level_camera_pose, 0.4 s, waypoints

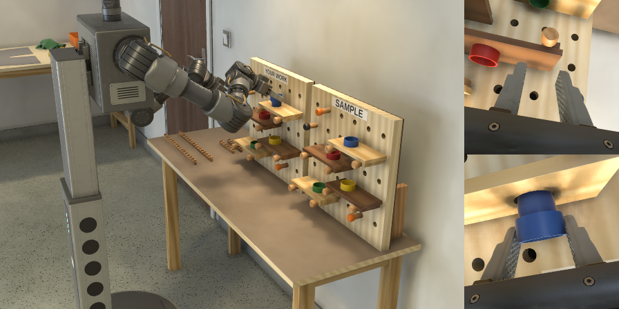R 173 693 2311, 75 55 36, -44 0 90, 49. L -13 749 2430, 64 70 32, -44 0 90, 34. Base. Camera 1076, 0 38 93, 100 1 0
R543673828575555536456500590049 L497687858564570532456500590034 B500500500

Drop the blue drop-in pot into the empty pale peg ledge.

R543674828575555536456500590041 L497687857564570532456500590034
